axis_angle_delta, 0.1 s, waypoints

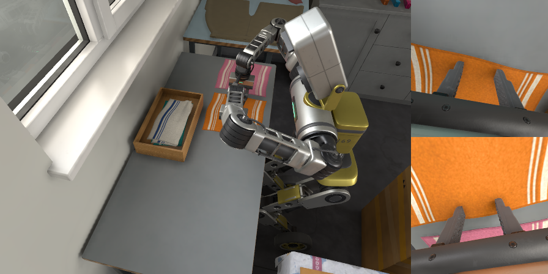R 296 -262 18, 0 0 -100, 99 -15 0, 50. L 327 -50 18, 0 0 -100, 99 -14 0, 50. Base. Camera 367 723 931, 6 -62 -78, -100 -10 0

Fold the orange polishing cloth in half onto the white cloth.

right position: 0.0 0.0 -0.6
left position: 0.0 0.0 -1.0
base: 0.0 0.0 0.0
